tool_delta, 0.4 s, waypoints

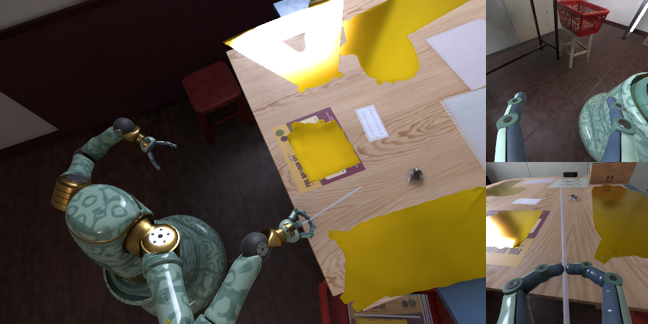R 78 727 129, 80 43 42, 47 0 -88, 1, tips 0 -8 84, 0 3 84. L -393 871 389, 72 54 -44, -53 0 -85, 83, tips 0 50 96, 0 -49 97. Camera 1521, -12 92 37, 99 13 0

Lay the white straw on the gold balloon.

R503504506501499500499t500502499i500497498 L500500500
